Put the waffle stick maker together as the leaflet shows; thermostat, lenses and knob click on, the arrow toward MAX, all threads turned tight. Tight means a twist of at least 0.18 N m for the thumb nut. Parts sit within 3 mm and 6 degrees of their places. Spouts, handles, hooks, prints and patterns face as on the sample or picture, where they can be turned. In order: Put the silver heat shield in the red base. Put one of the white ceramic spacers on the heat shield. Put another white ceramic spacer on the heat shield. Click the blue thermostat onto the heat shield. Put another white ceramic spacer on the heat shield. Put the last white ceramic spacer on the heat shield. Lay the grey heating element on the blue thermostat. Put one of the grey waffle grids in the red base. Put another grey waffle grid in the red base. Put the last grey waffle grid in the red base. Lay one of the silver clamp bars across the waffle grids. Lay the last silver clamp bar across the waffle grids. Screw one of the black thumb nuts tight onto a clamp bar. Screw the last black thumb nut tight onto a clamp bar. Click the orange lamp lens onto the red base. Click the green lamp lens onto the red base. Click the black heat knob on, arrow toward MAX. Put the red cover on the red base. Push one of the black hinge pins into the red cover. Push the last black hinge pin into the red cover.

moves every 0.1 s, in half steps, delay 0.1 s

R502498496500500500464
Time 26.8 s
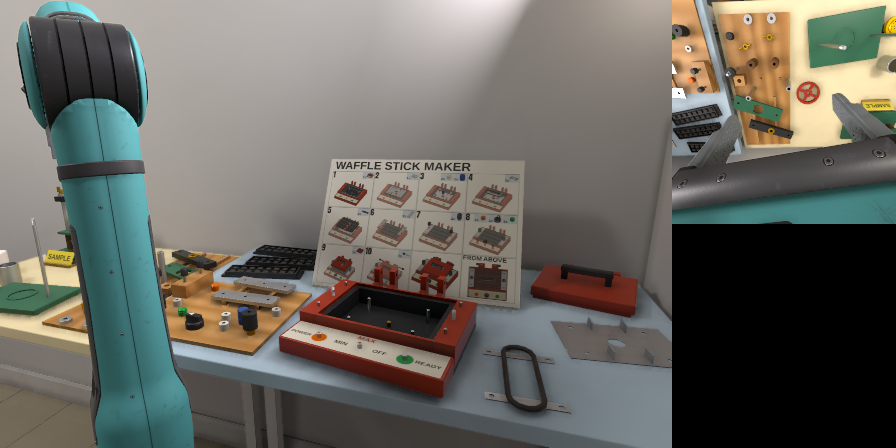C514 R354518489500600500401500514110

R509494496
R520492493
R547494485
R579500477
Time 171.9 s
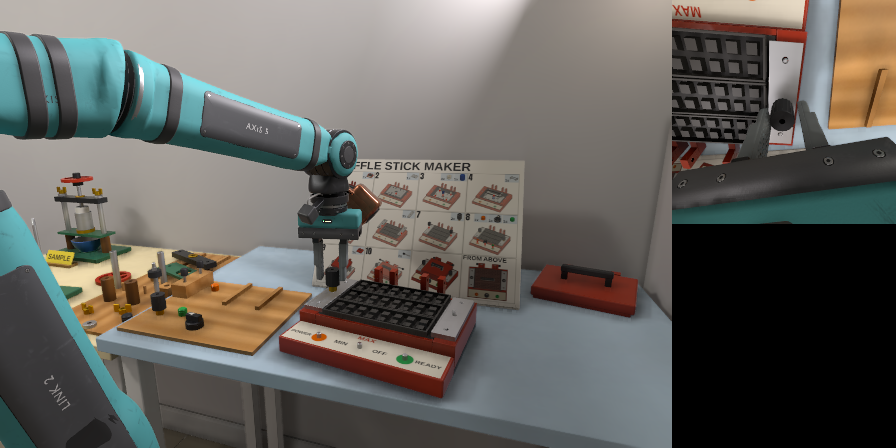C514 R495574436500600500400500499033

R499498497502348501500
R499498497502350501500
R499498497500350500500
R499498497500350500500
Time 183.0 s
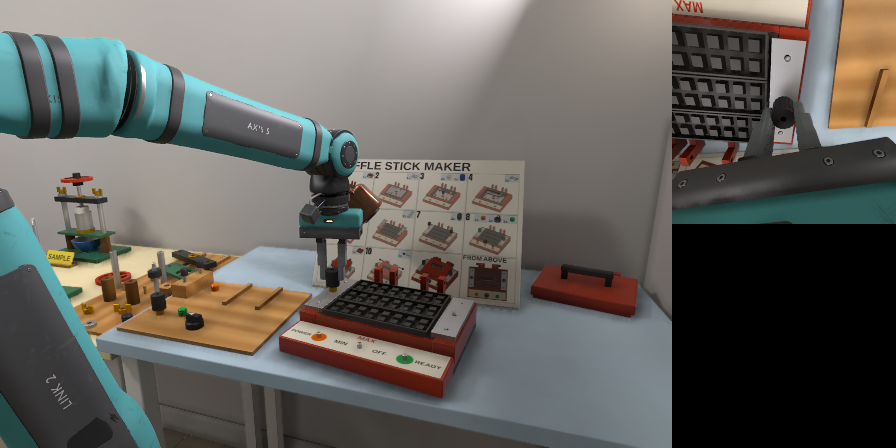C514 R496574437500600500405500530024

R496498495499552502500
R496498495499550502500
R496498495499564502500
R496498495499592502500
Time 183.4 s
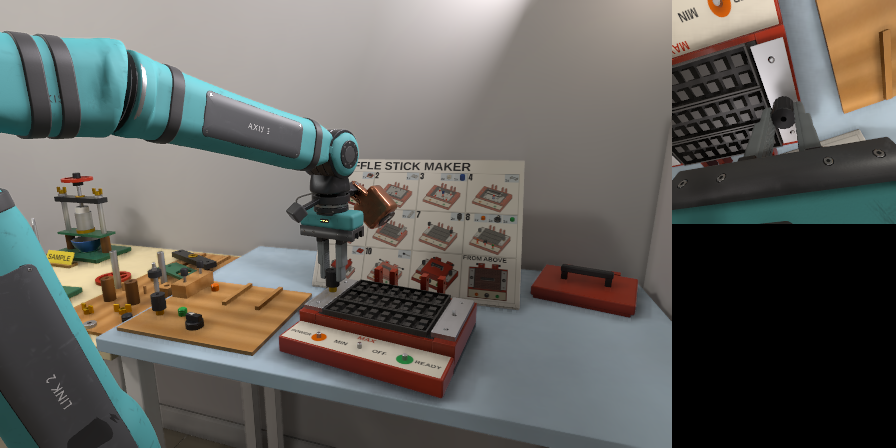C514 R496574437500600500417500556024

R496498495499622502500
R496498495499642502500
R493498496502650501500
R493498496502650501500
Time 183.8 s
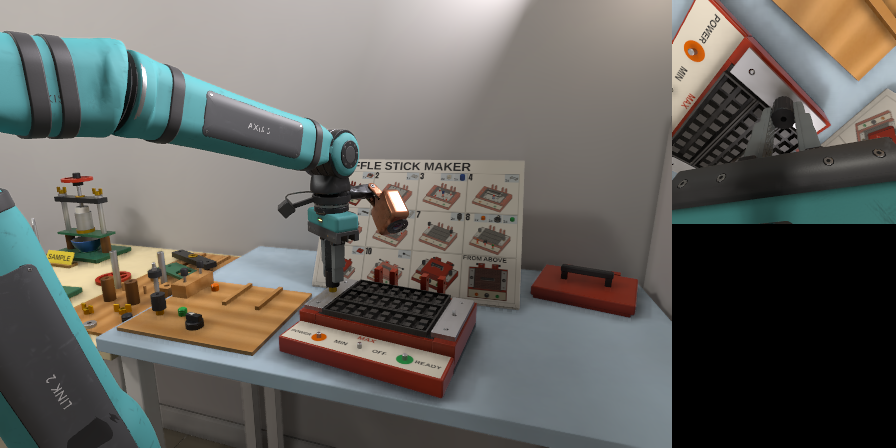C514 R496574436500600500468500595024

R493498496502636501500
R494498499501608503500
R494498499501580503500
R494498499501560503500
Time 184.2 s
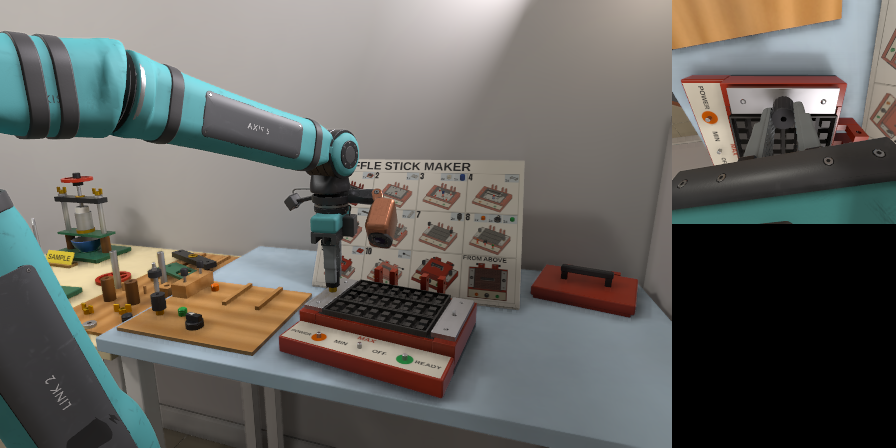C514 R496574436500600500538500592024

R494498499502552501500
R493498501502550501500
R493498501501560503500
R493498501501590503500
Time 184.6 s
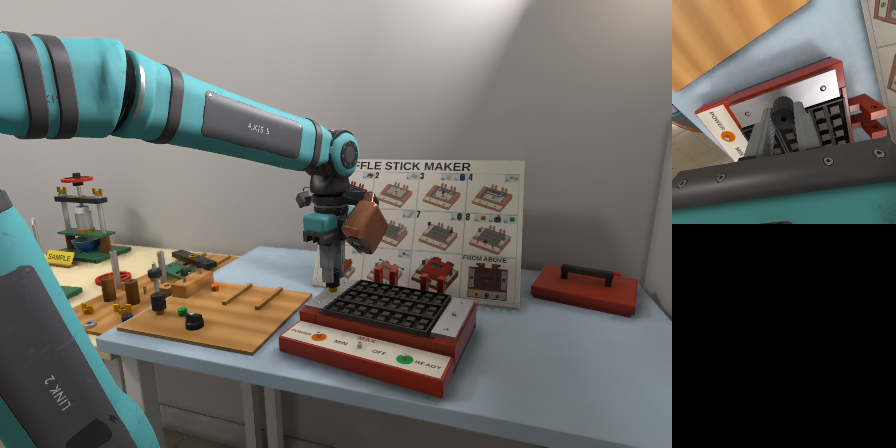C514 R496574436500600500564500577024

R495498502501618503500
R495498502501640503500
R495498502502648501500
R495498502502650501500
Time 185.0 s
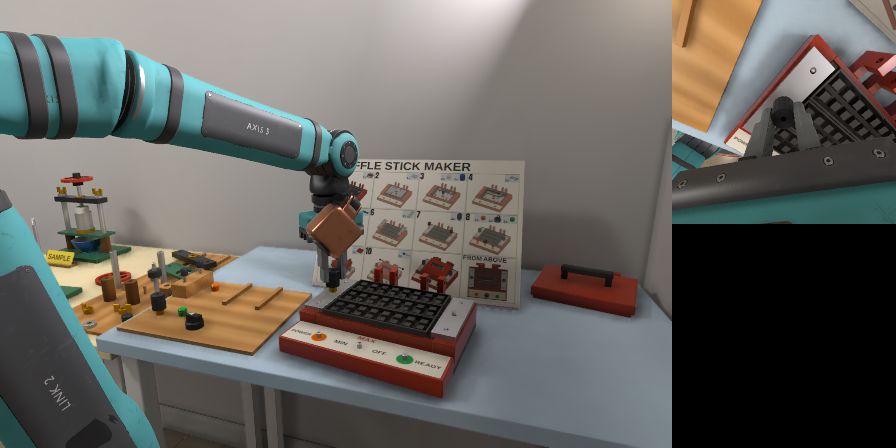C514 R496574436500600500597500524024

R496498503502634501500
R496498503502592501500
hold
hold
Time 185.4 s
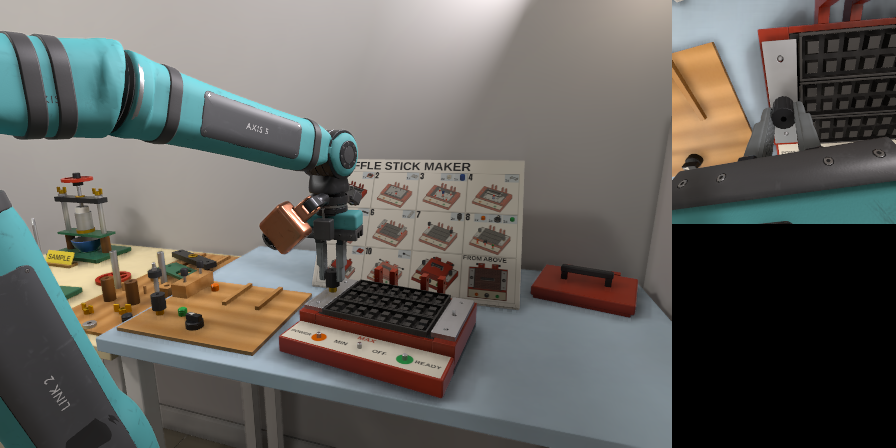C514 R496574436500600500591500458024

hold
hold
R498498499500500500500
hold
hold
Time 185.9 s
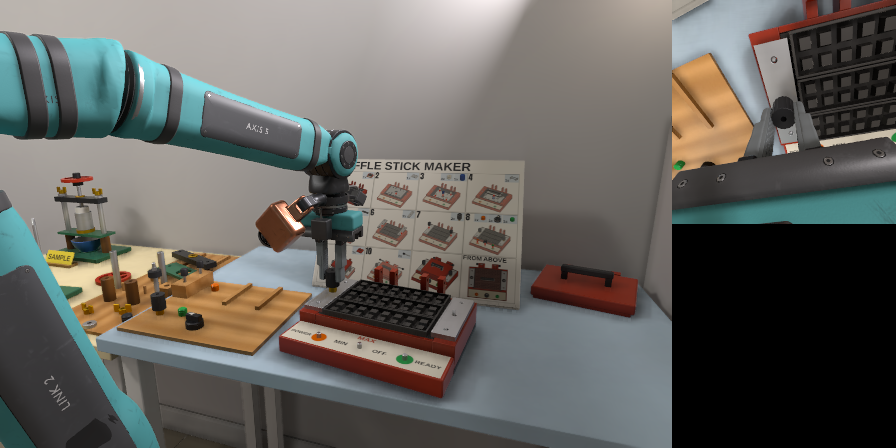C514 R496574436500600500589500454024

hold
R499498497500500500500
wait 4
R498498499502458501510
R499498502502418501509
R499498502502380501500
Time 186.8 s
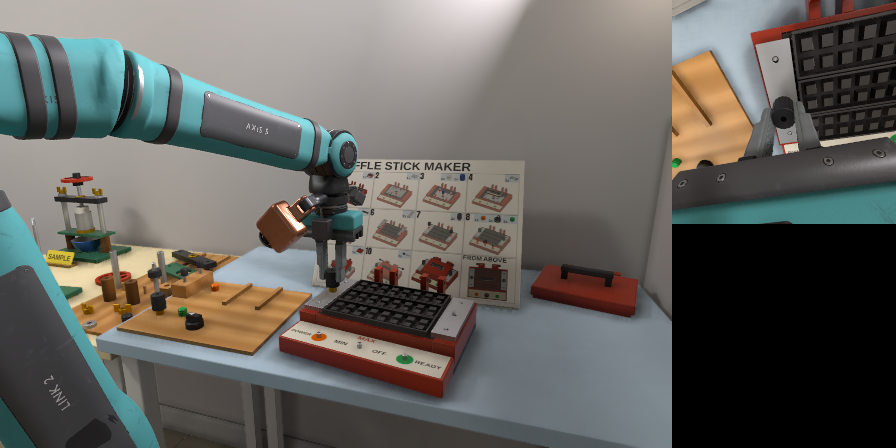C514 R495574436500600500595500469033

R499498502500362500500
R498498499500354500500
R498498499501350498500
R499498497501350498500
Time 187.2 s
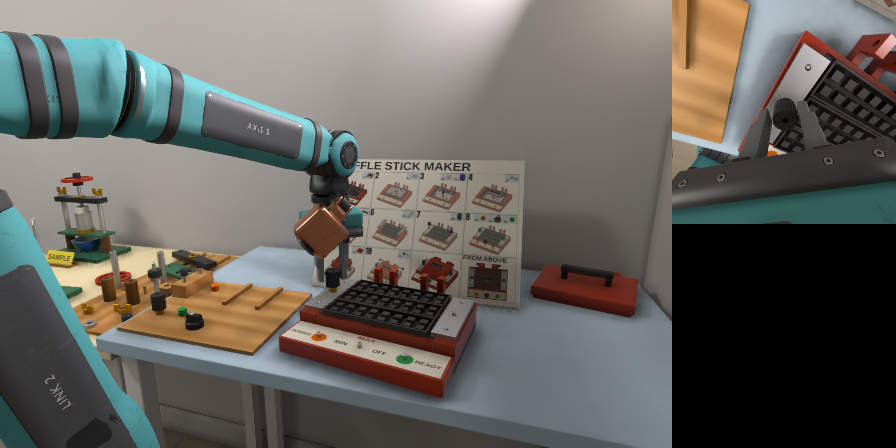C514 R495574436499600500594501535033

R499498497501348498500
R499498497501348498500
R501498498501348498500
R500498500501350498500
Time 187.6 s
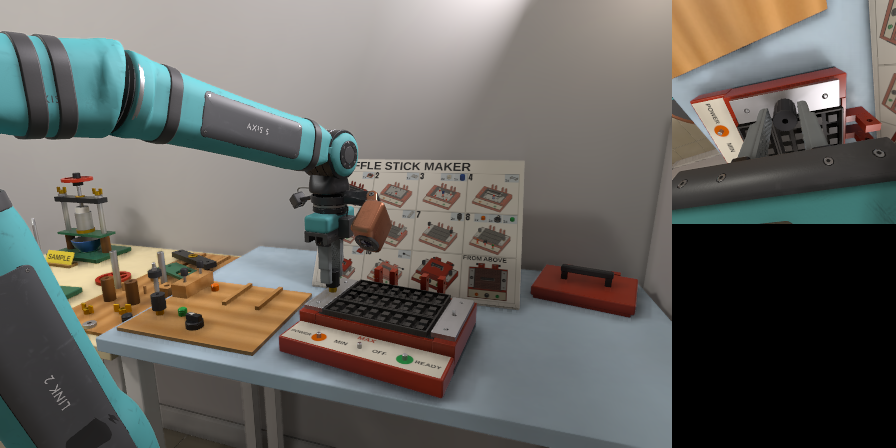C514 R495574436500600500527500596033

R500498500500350500500
R498498499500350500500
R499498497500348500500
R499498497503348499500
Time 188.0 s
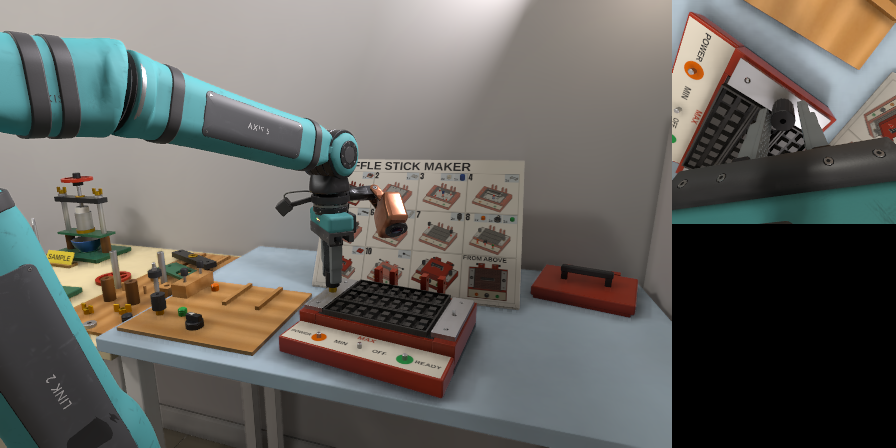C514 R495574436500600500447500585033

R499498497503348499500
R499498497502350501500
R499498497502350501500
R499498497500350500500
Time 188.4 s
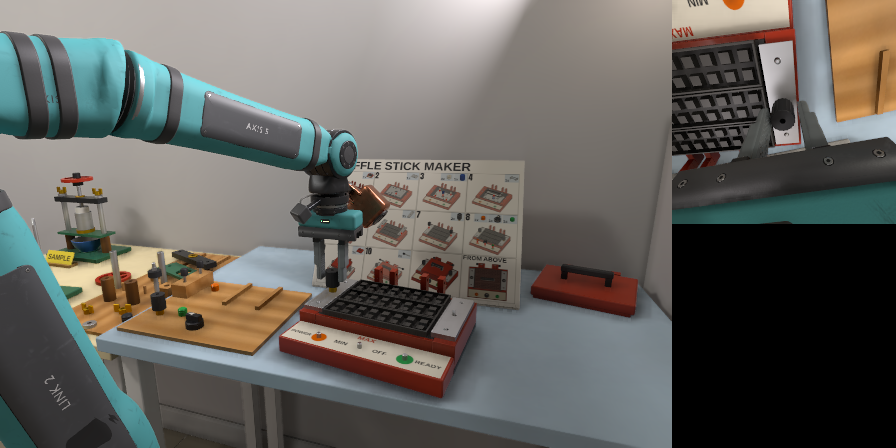C514 R495574436500600500401500517033

R501498498502348501500
R501498498500348500500
R501498498502348501500
R498498499500350500500
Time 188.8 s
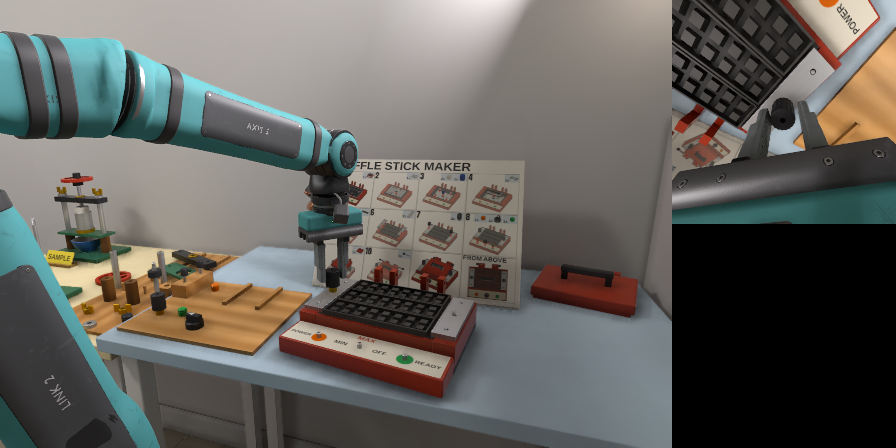C514 R496574436500600500422500438033

R498498499502350501500
R498498499500350500500
R501498498500348500500
R501498498500348500500
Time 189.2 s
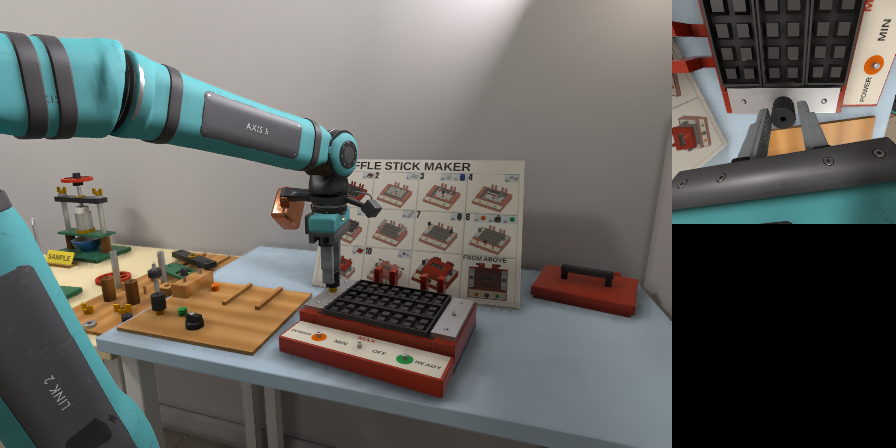C514 R495574436500600500493500400033

R501498498500352500485
R499498497500416500500
R498498499500506500500
R498498499500588500500
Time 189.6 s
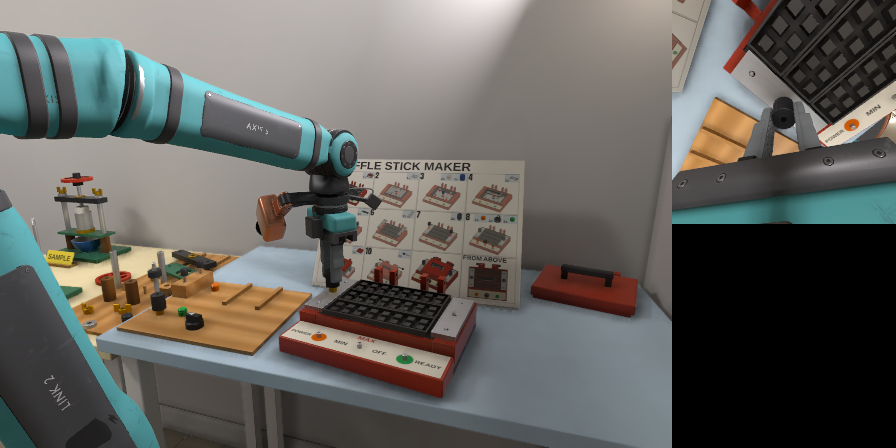C514 R496574436500600500546500411024

R498498499500632500493
R498498499500648500504
R498498499500650500500
R499498497499650502500
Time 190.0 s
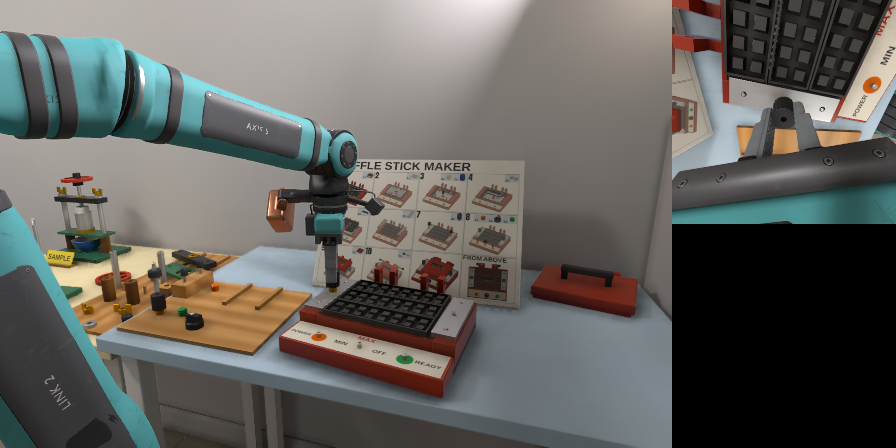C514 R496574436500600500473500404024

R499498497499650502500
R499498497499628502500
R499498497499598502500
R497498496500570500500
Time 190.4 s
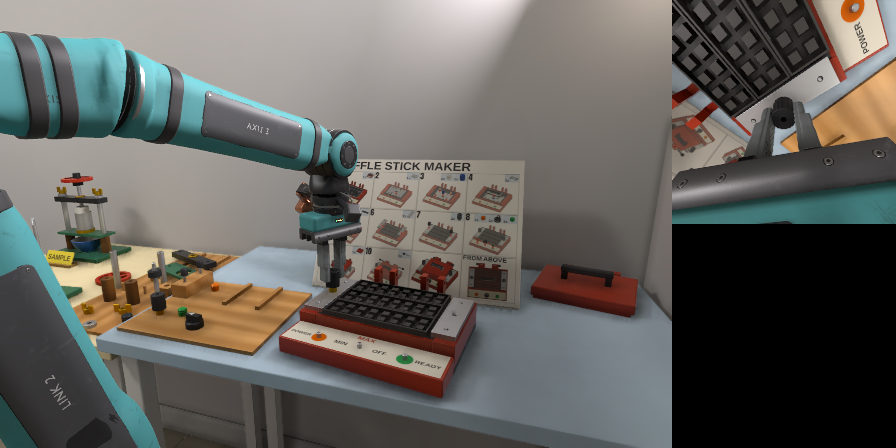C514 R496574436500600500415500447024

R497498496500556500500
R497498496500552500500
R497498496499550502500
R497498496499568502500
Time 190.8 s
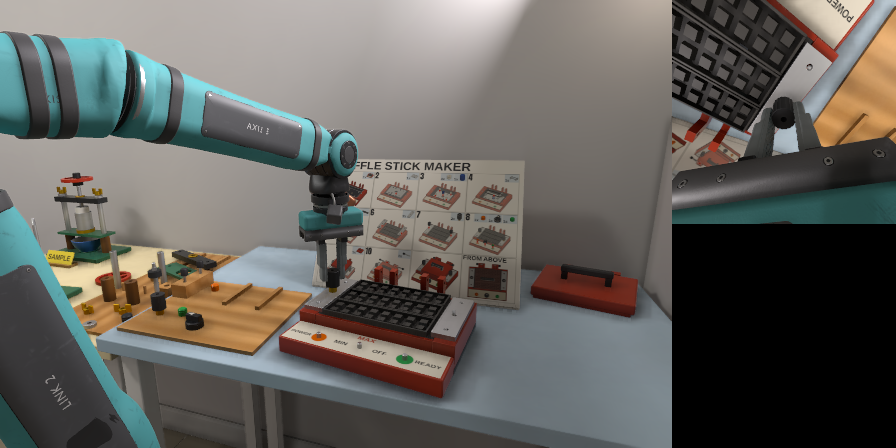C514 R496574436500600500403500475024

R497498496499598502500
R497498496499628502500
R497498496499644502500
R497498496499630502500
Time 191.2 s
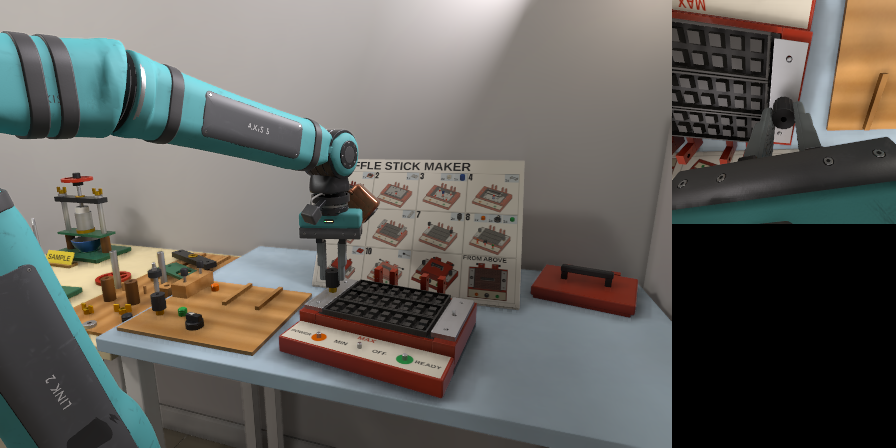C514 R496574436500600500406500535024

R496498495499600502500
R496498495500572500500
R495498497502556501500
R495498497502552501500
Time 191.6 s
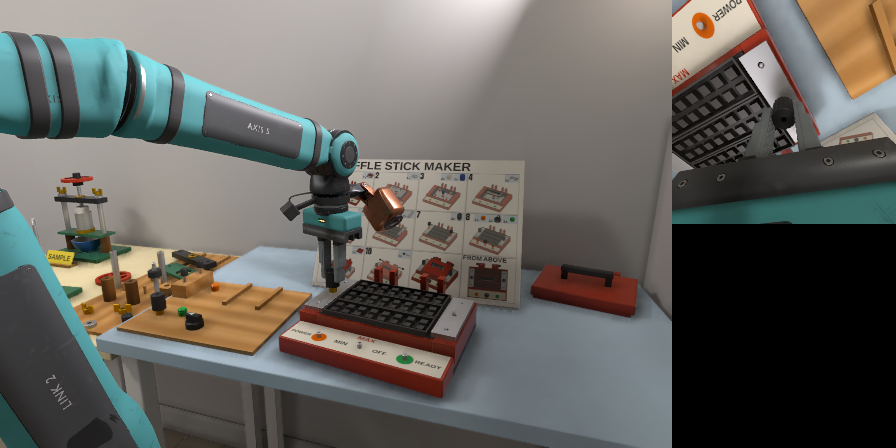C514 R496574436500600500434500575024

R495498497501550503500
R495498497501566503500
R495498497501596503500
R495498497502624501500
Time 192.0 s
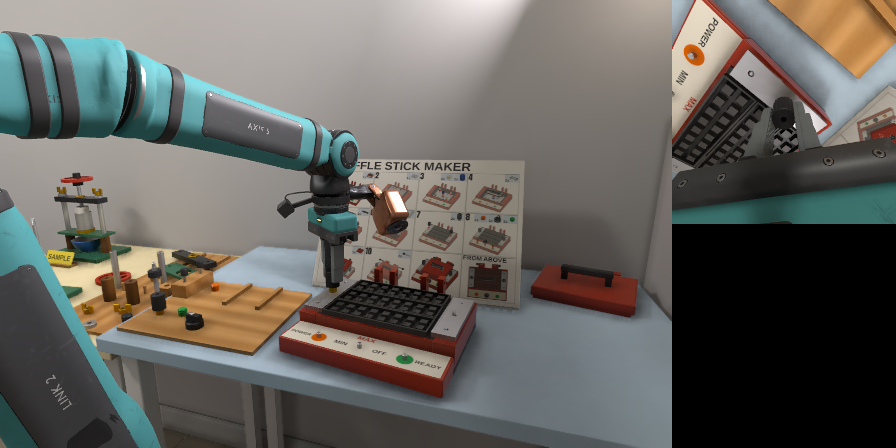C514 R496574436500600500458500591024

R495498497502642501500
R498498499500496500500
hold
hold
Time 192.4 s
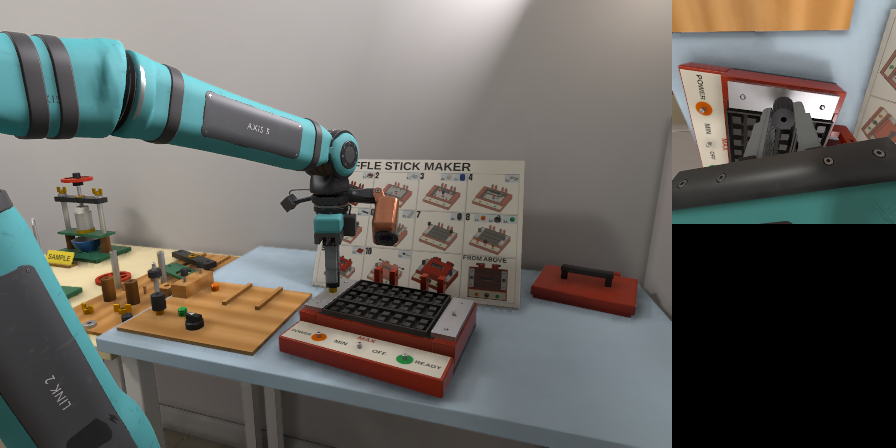C514 R496574436500600500503500600024

hold
hold
R498498499500518500490
R498498499500542500500
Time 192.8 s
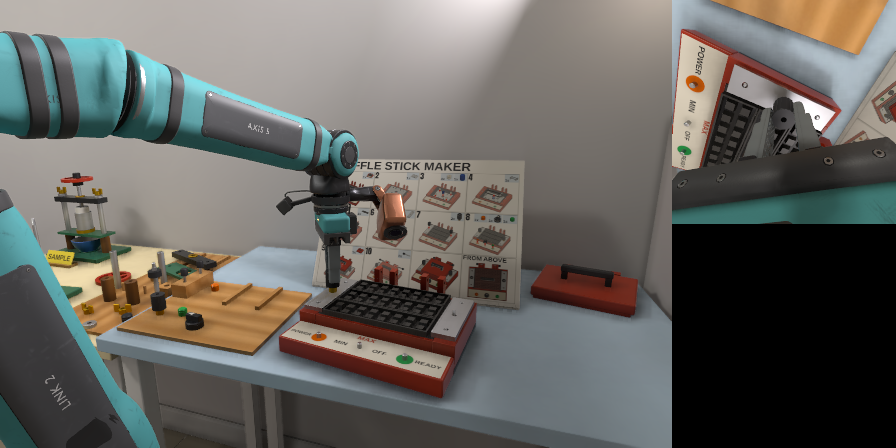C514 R496574436500600500482500598024

R498498499500544500500
R498498499500530500500
hold
hold
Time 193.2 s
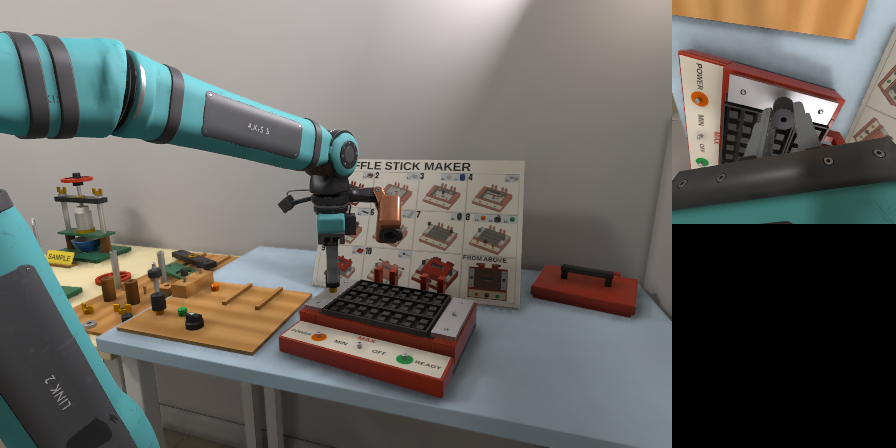C514 R496574436500600500501500600023

hold
hold
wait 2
R498498499500510500500
R498498499500518500500
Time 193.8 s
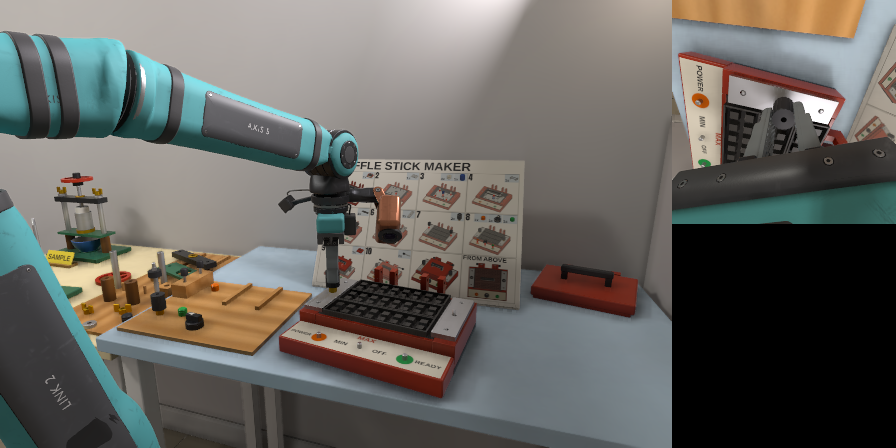C514 R496574436500600500502500600023

R498498499500518500500
hold
hold
hold
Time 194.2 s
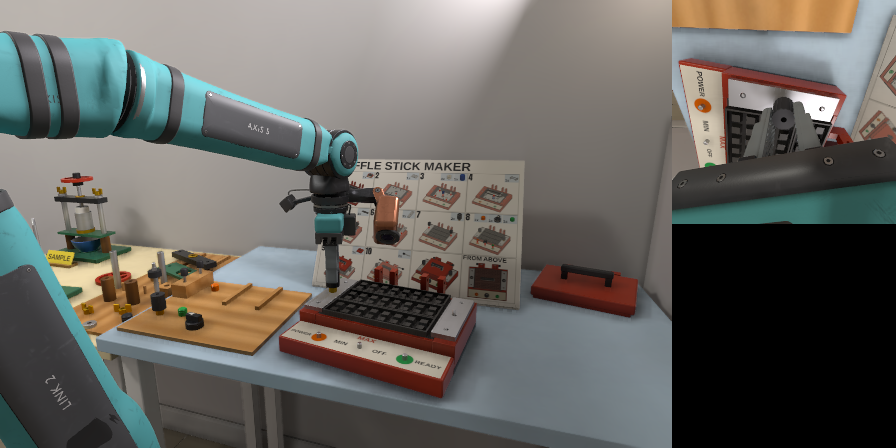C514 R496574436501600500509500600023

hold
R498498499500500500500
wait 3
R498498499500500500510
hold
hold
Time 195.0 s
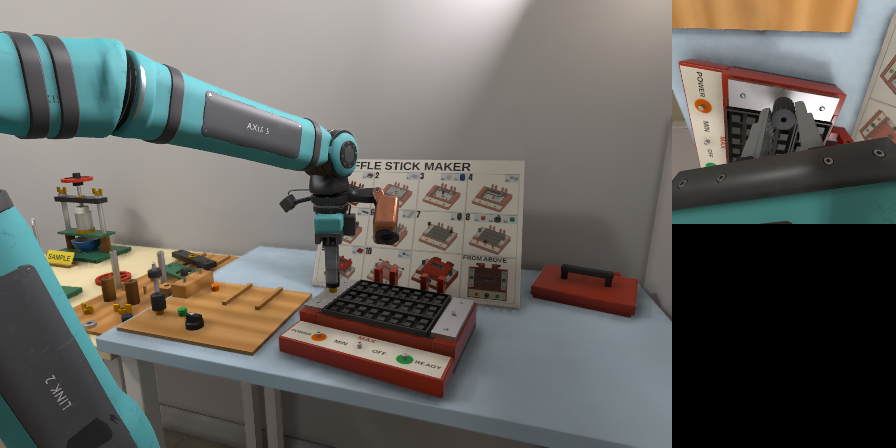C514 R496574436501600500509500600033

hold
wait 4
R502498496502502501500
hold
hold
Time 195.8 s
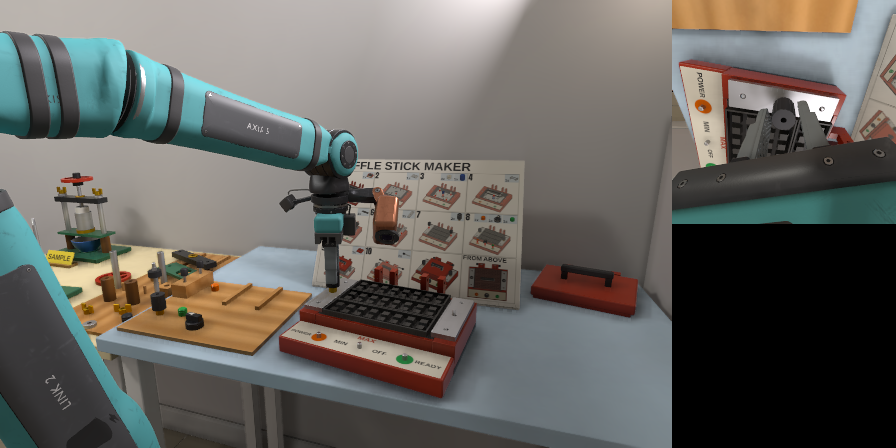C514 R496574436500600500510500599033

R499498497500502500500
hold
hold
hold
R500486500
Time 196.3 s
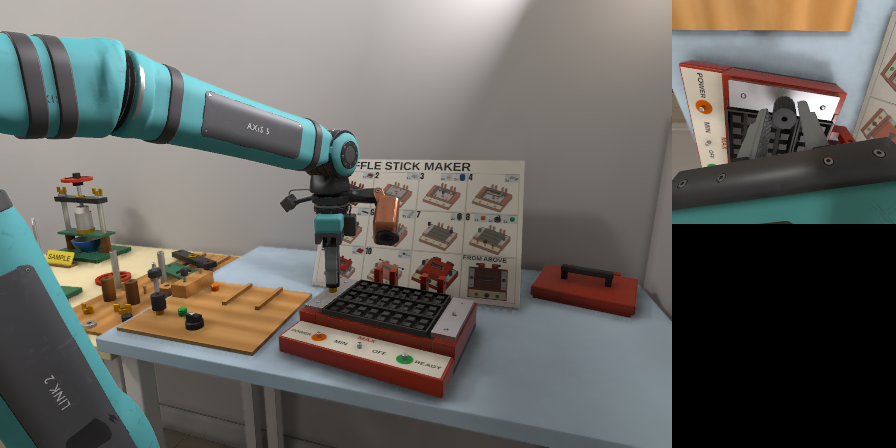C514 R496574436500600500511500599033

R497472501
R488460500500494500500
R475458500500488500500
R443468503500478500500
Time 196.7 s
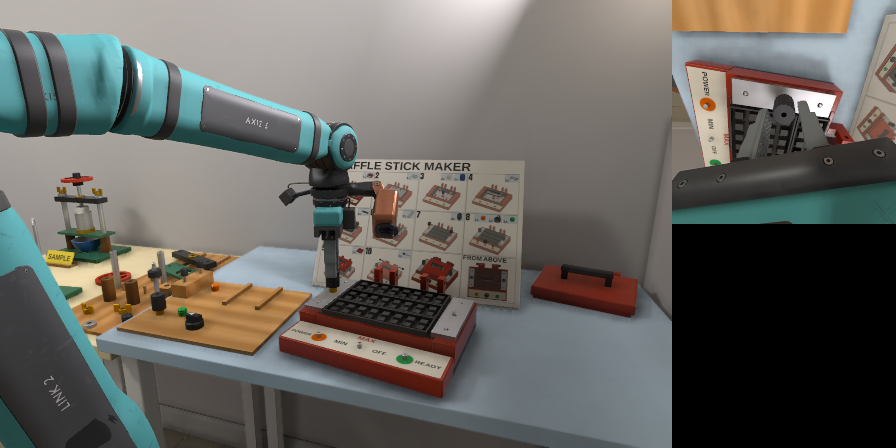C514 R495569436500600500508500600033

R413482505500466500500
R385494505500458500500
R371502507500452500500
R365508508502450501500
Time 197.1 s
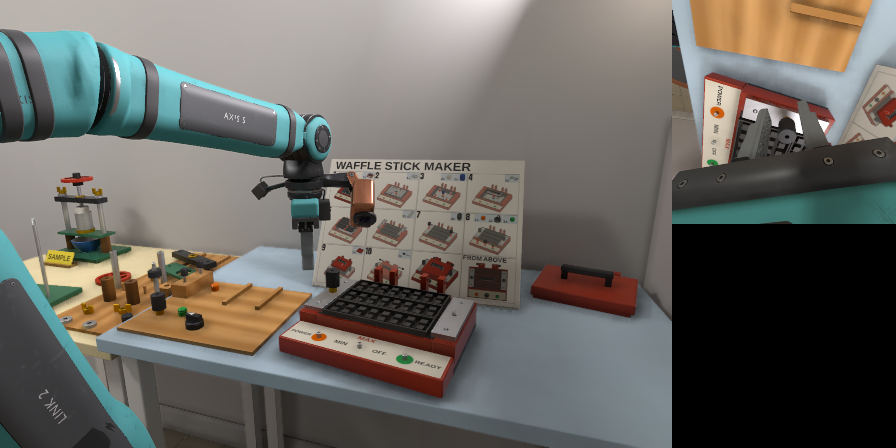C514 R479567437501600500488501599033

R364512507501448503513
R364514507501448503500
R364514507501448503500
R363514509501448503500
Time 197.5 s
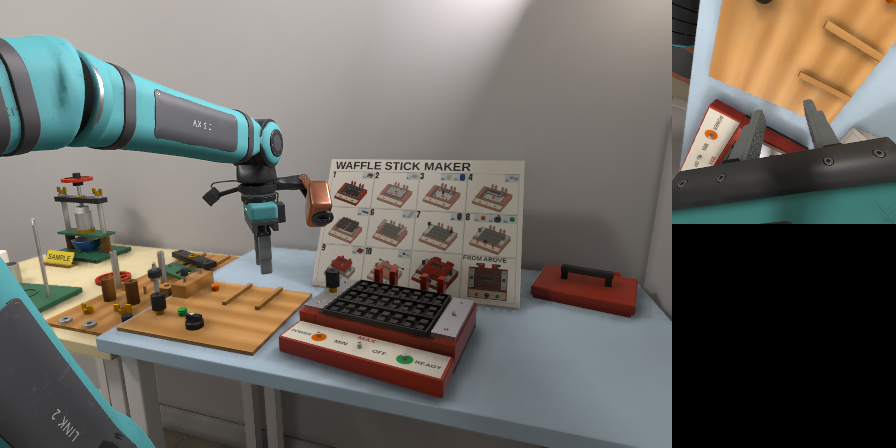C514 R458569439501600500461501592046

R363514509501448503500
R363514509501448503500
R361516508501448503500
R362518506501448503500
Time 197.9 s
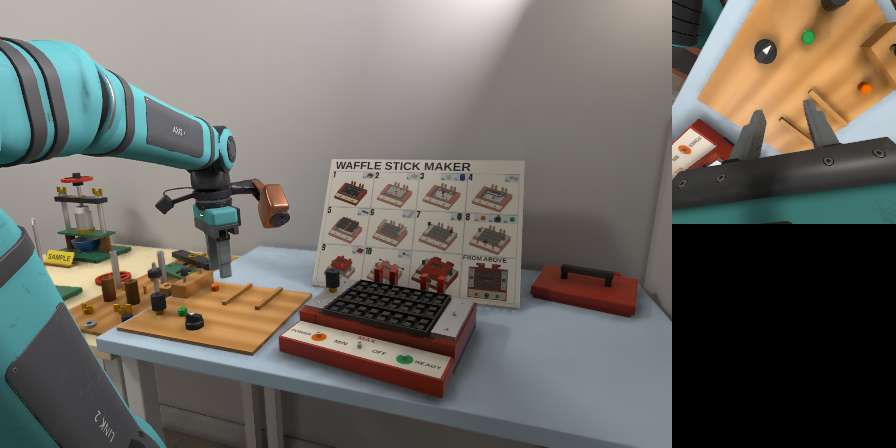C514 R436571441501600500436501577046

R364520507499448502500
R373524508499450502500
R384528507499454502500
R415532506501466503500
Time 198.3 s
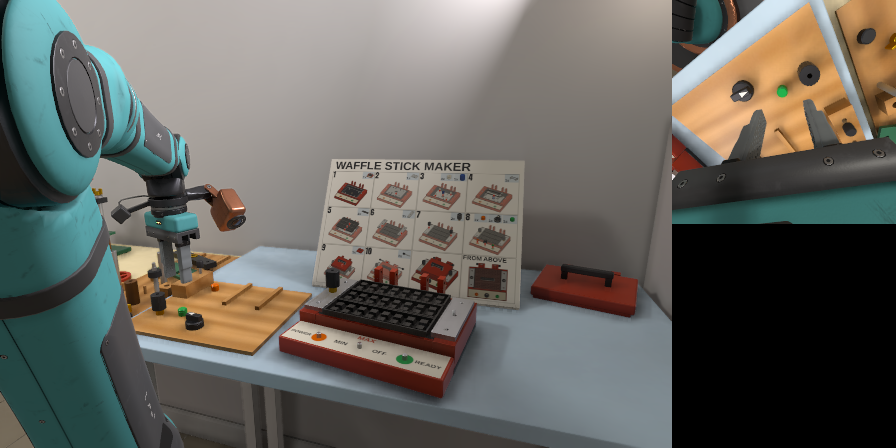C514 R416575442501600500418501557046

R446530502501478503500
R474522502501488503500
R489512499
hold
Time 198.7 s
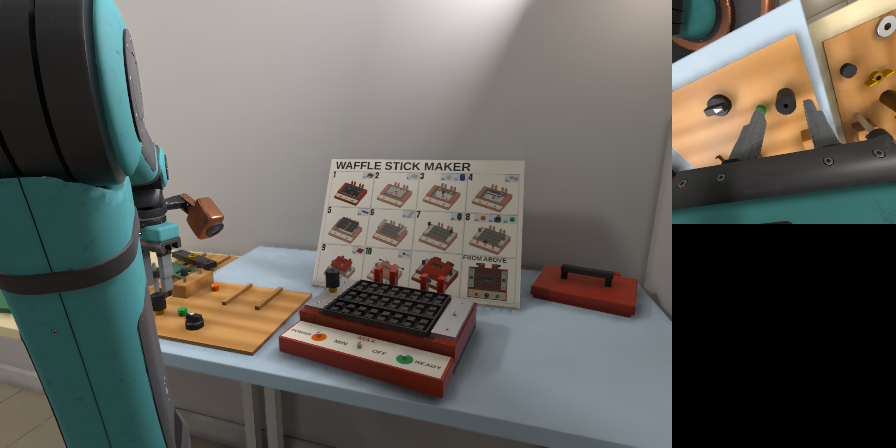C514 R409579442501600500412501548046

hold
hold
R498504499500504500500
R498512499500506500500
R497524501500506500500
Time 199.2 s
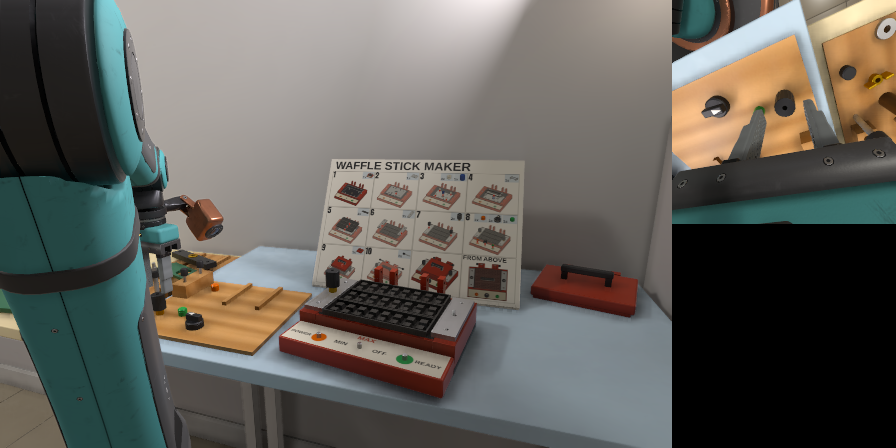C514 R409580442500600500413500549046

R498532499502506501500
R498534499
R501528498
R501518498500500500500
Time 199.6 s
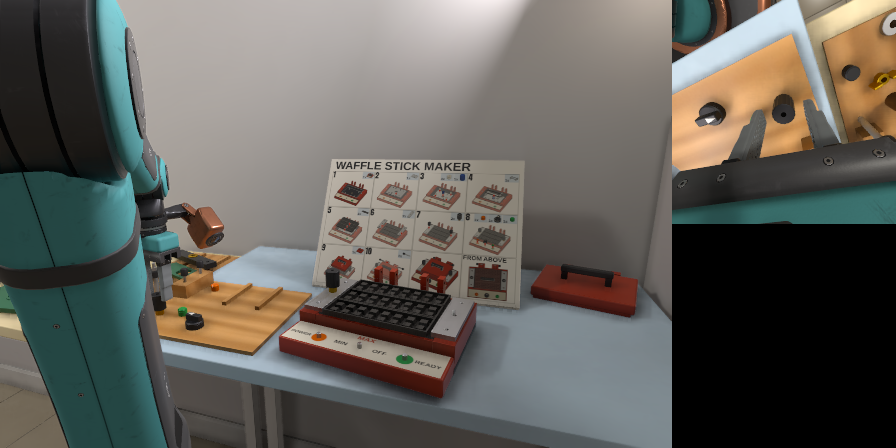C514 R409585443500600500414500551046

hold
hold
hold
R498498499500500500460
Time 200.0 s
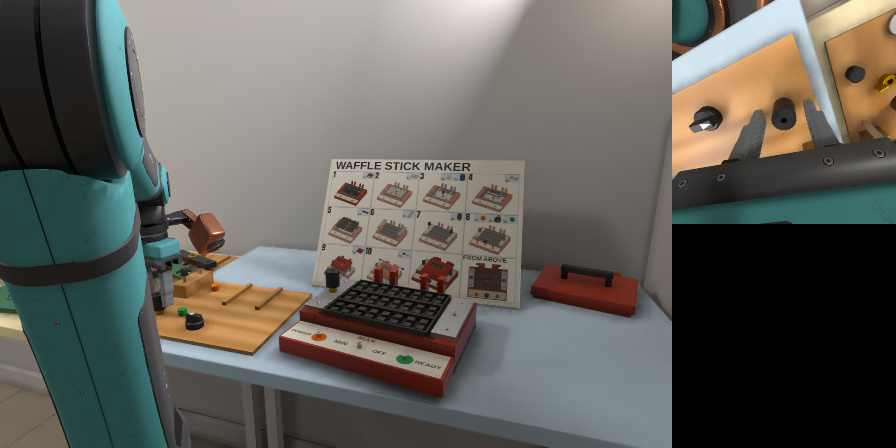C514 R409587443500600500414500551046

R498498499500500500460
R498498499500500500460
R501500498500500500475
hold
hold
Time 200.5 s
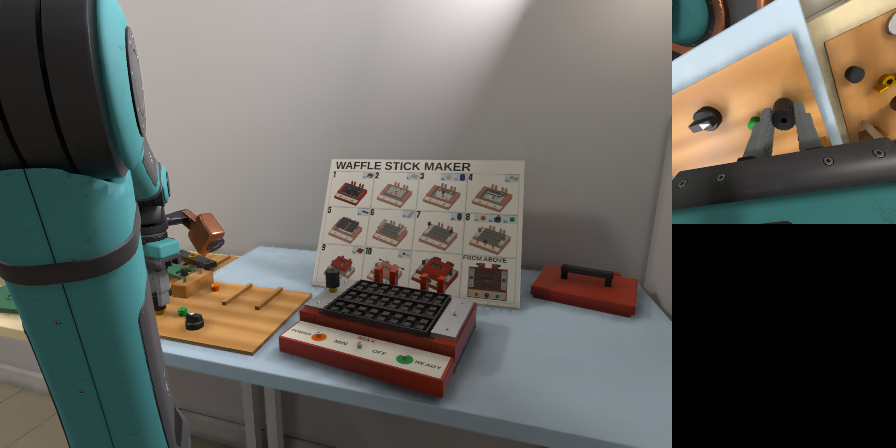C514 R409587443500600500414500551025

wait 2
R501488498500498500500
R504472497500496500500
R520448493500486500500
R543432487500476500500
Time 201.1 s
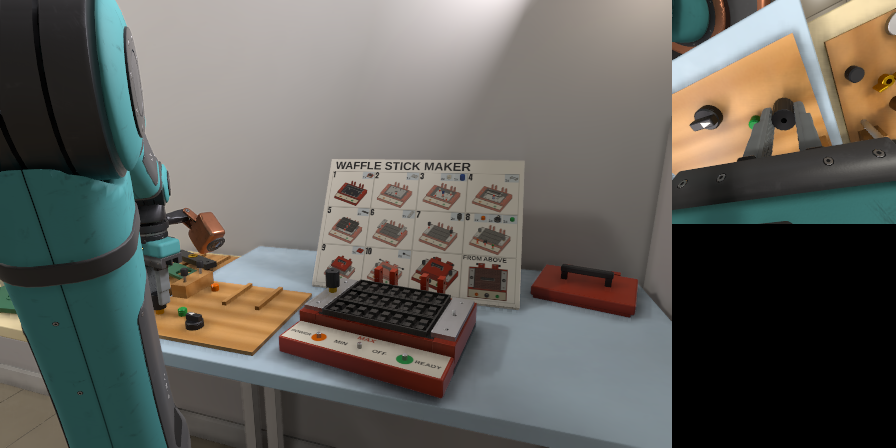C514 R409585443500600500413500550025

R576430478500466500500
R604438473500462500500
R621454466501458498500
R628468466501458498500
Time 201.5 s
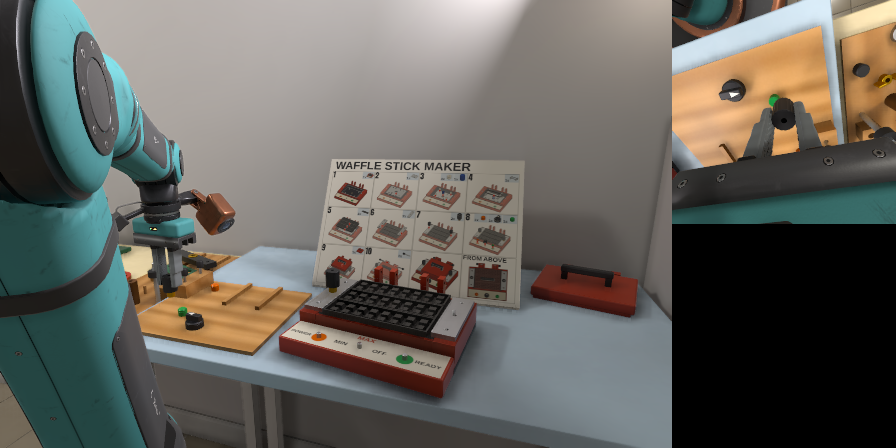C514 R421574440499600500406499534025

R631480465501458498500
R630488467499460497500
R630492467499460497500
R627494467499460497500
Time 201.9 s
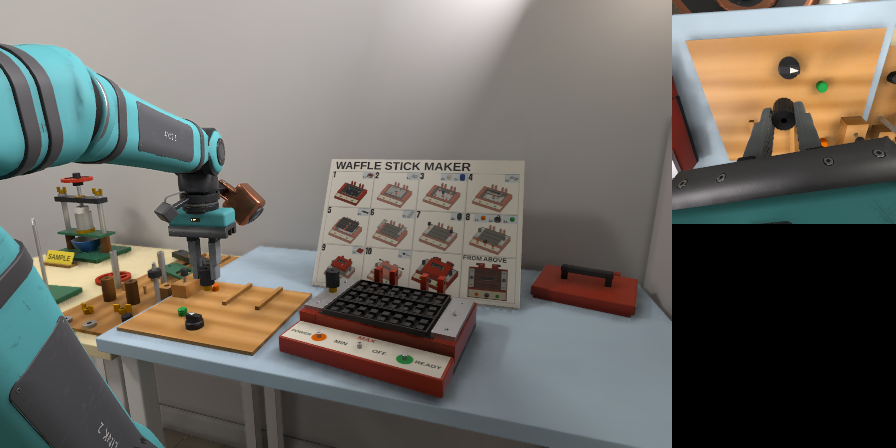C514 R441571434498600500401498512025

R628494466501460498500
R628494466501460498500
R630494467499460497500
R632494468499458497500
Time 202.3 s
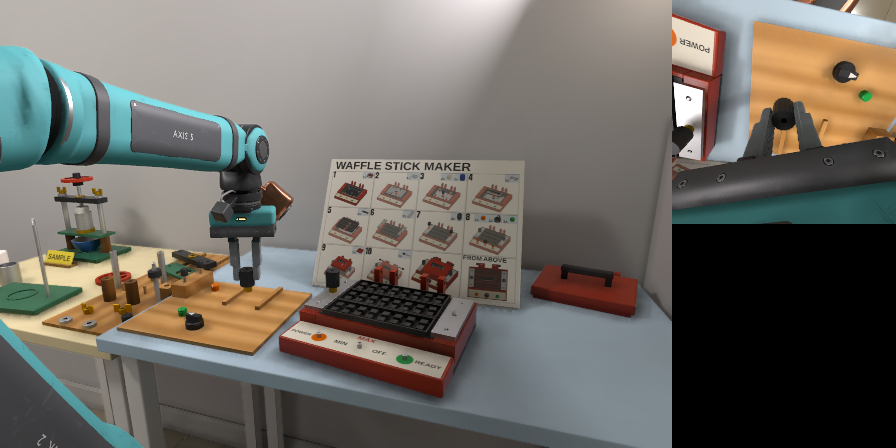C514 R462570429498600500401498490025

R635494467499458497500
R637492466499456497500
R641492463499456497500
R641494463499456497500
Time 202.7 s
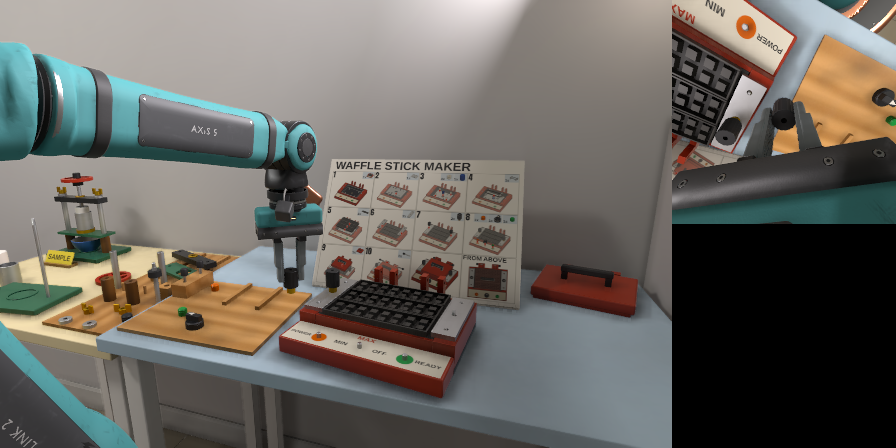C514 R483569424499600500406499467025

R644494463499456497500
R644494463499456497500
R644494463498456499500
R644494463498456499500
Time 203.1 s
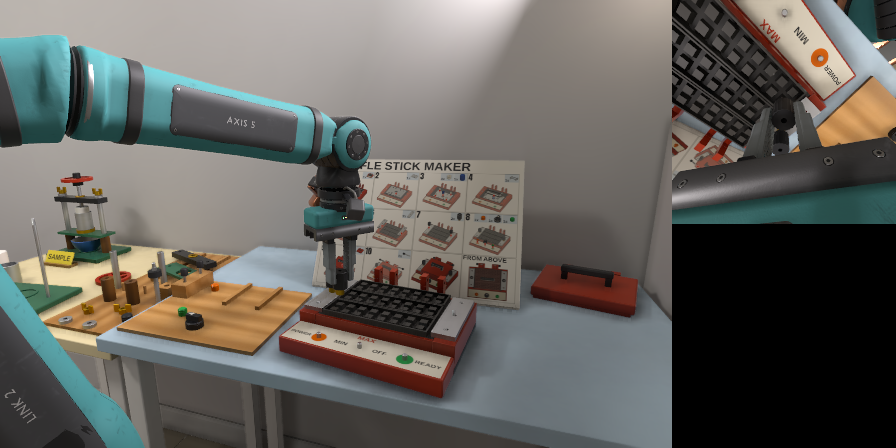C514 R505568419499600501416500445025

R644494463498456499500
R644496463499456497500
R638498464499456497500
R628504466499460497500
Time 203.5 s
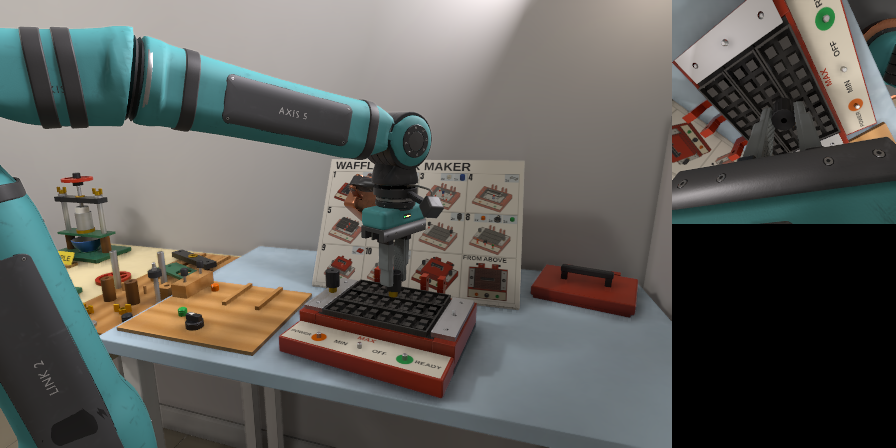C514 R527567413499600500432500427025

R609508471498466499500
R580514480498476499500
R548518488498484499500
hold
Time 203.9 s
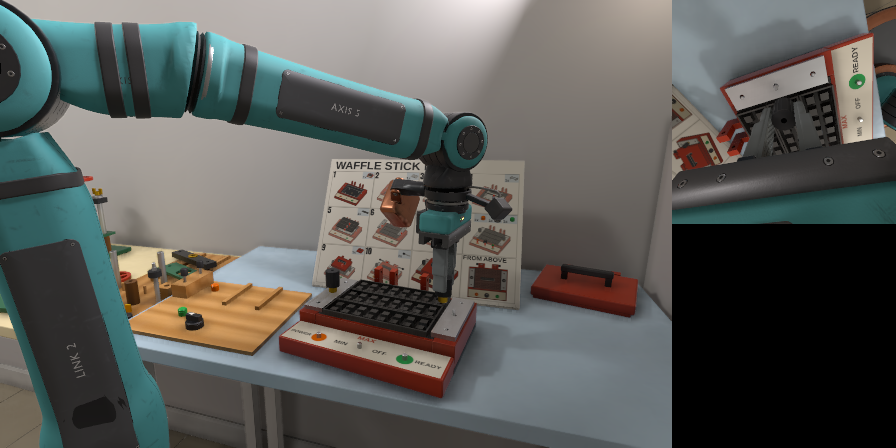C514 R544569409499600500446499416025

hold
hold
hold
R498500499
R498504499
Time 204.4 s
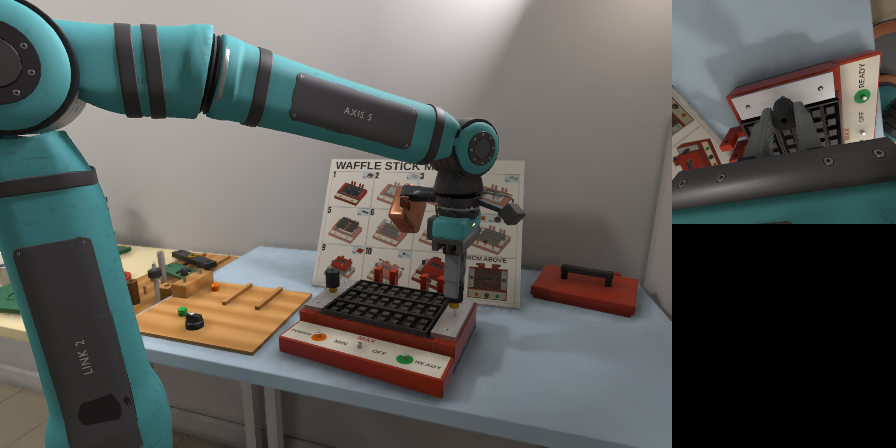C514 R546570409500600499449499414025

R499508497
R499512497
R499512497
R498512499
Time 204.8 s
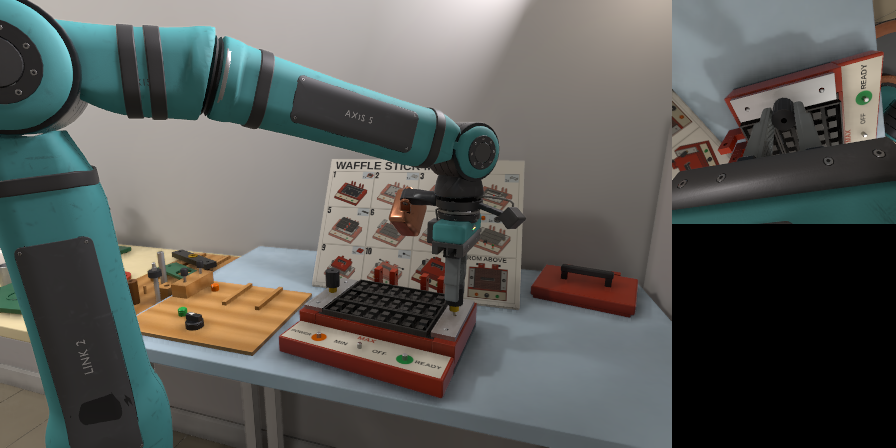C514 R546572409500600499449499414025

hold
hold
hold
R498500499500544500500
